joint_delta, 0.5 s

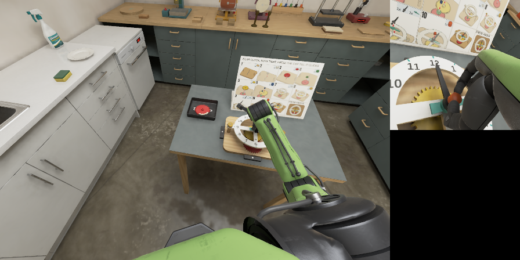R joints 12 35 103 -97 63, 489 -439 93, 1 -3 -100, 43 -90 3, 5, tips 18 32 107, 19 60 108, 6 45 63, -10 43 55. Torso joints 771. Base. Camera 122 -21 669, 59 -17 -79, -27 -96 0

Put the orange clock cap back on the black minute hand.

R494496489521495495t501516491i503483489m500501500r500500501
